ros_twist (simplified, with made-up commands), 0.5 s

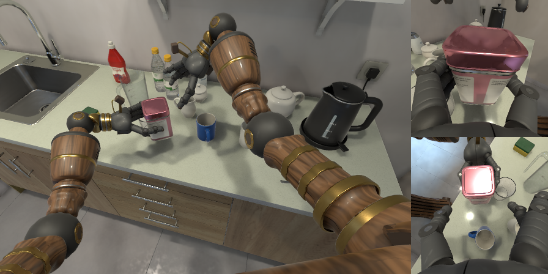R 710 -6 257, -11 63 -77, 98 18 0, 108, tips 0 -64 145, 23 99 132, 0 62 146, -23 99 132. L 697 77 157, 17 -96 -22, -98 -18 0, 74, tips 0 49 145, 23 -43 147, 0 -43 147, -23 -43 147. Camera 130 -12 679, 66 -10 -75, -15 -99 0

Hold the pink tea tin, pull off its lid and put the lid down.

right_twist: {linear: {x: 0.000, y: 0.003, z: 0.000}, angular: {x: 0.00, y: 0.01, z: 0.01}}
right_gripper: {position: 0.109}
right_thumb: {thumb_x: 0.000, thumb_y: 0.000, thumb_z: 0.000}
right_index: {index_x: 0.000, index_y: 0.000, index_z: 0.000}
right_middle: {middle_x: 0.000, middle_y: 0.000, middle_z: 0.000}
right_ring: {ring_x: 0.000, ring_y: 0.000, ring_z: 0.000}
left_twist: {linear: {x: 0.001, y: -0.006, z: 0.000}, angular: {x: 0.00, y: 0.00, z: 0.00}}
left_gripper: {position: 0.060}
left_thumb: {thumb_x: 0.000, thumb_y: 0.000, thumb_z: 0.000}
left_index: {index_x: 0.000, index_y: 0.000, index_z: 0.000}
left_middle: {middle_x: 0.000, middle_y: 0.000, middle_z: 0.000}
left_ring: {ring_x: 0.000, ring_y: 0.000, ring_z: 0.000}
